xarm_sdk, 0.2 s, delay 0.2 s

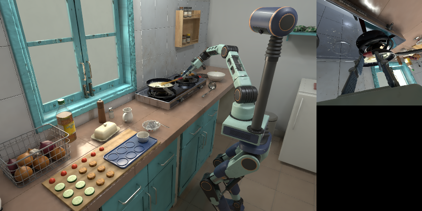R 624 -328 216, 52 48 -71, -67 74 1, 42. Base. Camera -195 1278 750, 51 -75 -42, -83 -57 0
arm.set_servo_cartesian([624.2, -327.8, 215.7, 179.5, 44.8, -138.1])
arm.set_gripper_position(259)
base.move(0.0, 0.0, 0.0)

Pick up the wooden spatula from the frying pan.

arm.set_servo_cartesian([635.9, -316.1, 198.4, 179.5, 44.7, -138.1])
